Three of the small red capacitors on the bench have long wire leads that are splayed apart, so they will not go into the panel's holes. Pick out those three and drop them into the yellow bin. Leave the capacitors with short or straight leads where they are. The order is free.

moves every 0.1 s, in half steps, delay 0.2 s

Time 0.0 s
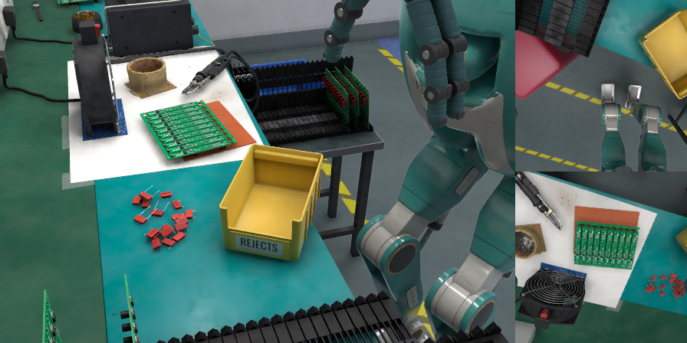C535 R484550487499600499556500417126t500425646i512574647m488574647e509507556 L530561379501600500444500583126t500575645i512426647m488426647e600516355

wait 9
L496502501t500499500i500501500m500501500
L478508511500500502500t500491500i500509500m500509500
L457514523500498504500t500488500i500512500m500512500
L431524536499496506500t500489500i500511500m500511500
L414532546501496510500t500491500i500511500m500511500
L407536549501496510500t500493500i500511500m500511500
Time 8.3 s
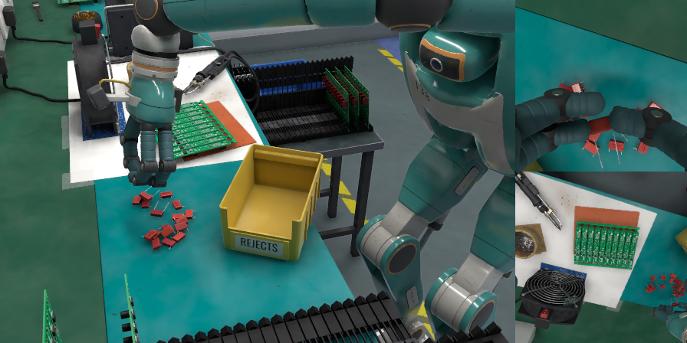C535 R484550487500600499556500417126t500425646i512574647m488574647e509508556 L462616414482594473450515585007t500514629i512494629m488485631e541545404

L601472498510530483500t500497499i500501500m500505498
L603484499512530483500t500496498
L605504499512530483500m500506498
L599526498512530485500t500495497i500501499m500506497
L577552499512530485500i500501499
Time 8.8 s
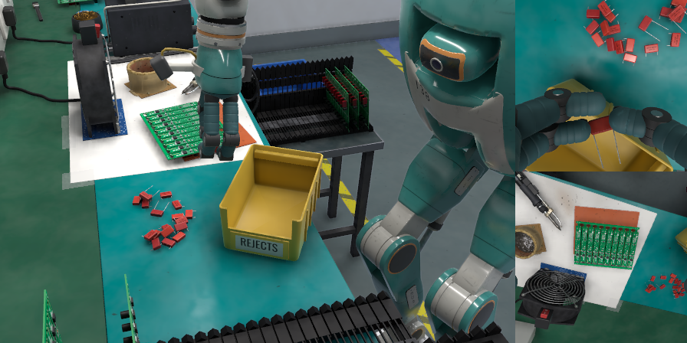C535 R484550487500600499556500417126t500425646i512574647m488574647e509508556 L488606415490598486478512597007t500514630i512495629m488486631e554530382

L553568498512526487500t500495498e514532466
L528566499511520491500t500496498i500501500m500506497
L512550499509516493500t500498499i500499501m500505498
L504528499
L500510500
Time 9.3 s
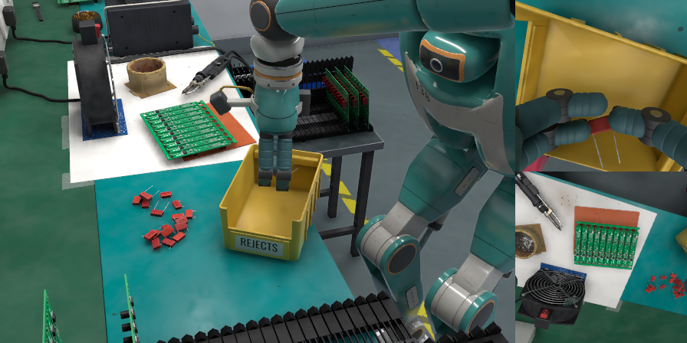C535 R484550487500600499556500417126t500425646i512574647m488574647e508508556 L506618415498600498503502600006t500514630i512496628m488485631e561535370

hold
hold
L500498500m500503499
L498492500500502500500t500499500m500501500
L492476501500508502500t500501500i500499500m500499500
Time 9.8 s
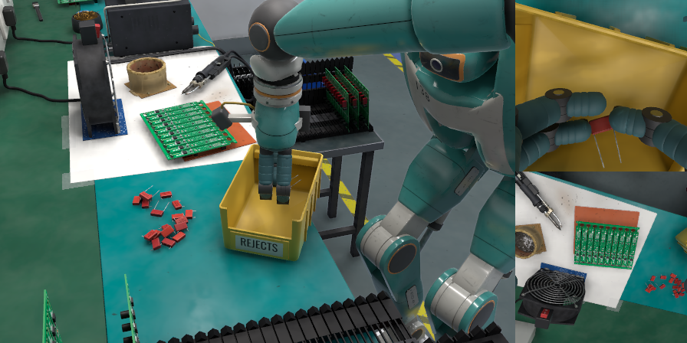C535 R484550487499600499556500417126t500425646i512574647m488574647e509508556 L506622415500600500507500600007t500514630i512495629m488486631e561538369

L479460503499514506500t500503500i500498500m500498500
L451456506501522508500t500504500i500496500m500496500
L422462510501528510500t500507500i500489501m500493500
L408480513499530510500t500509500i500484501m500490500
L399498516499530510500t500507499i500486501m500494499
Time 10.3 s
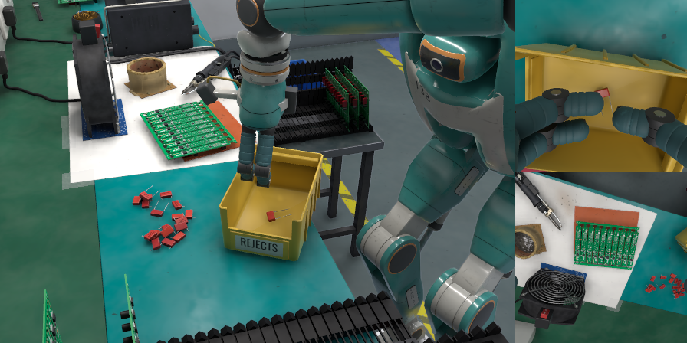C535 R484550487499600499556500417126t500425646i512574647m488574647e509508556 L499614416495600501520500598012t500517630i512493629m488483631e560536371

L400514514499530512500t500504500
L404526512499530512500t500501499
L414536511497528512500i500498500
L426544511497526512500
L449546506497520510500
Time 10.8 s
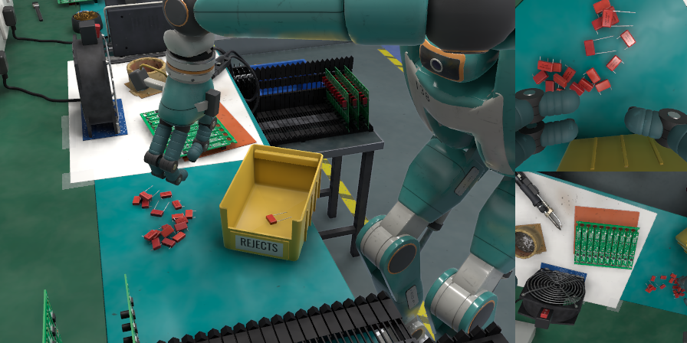C535 R484550487499600499556500417126t500425646i512574647m488574647e509508556 L470617419486599502548505587031t500525629i512477630m488477630e546547388

L471542502497514508500
L488526501499508506500
hold
hold
hold
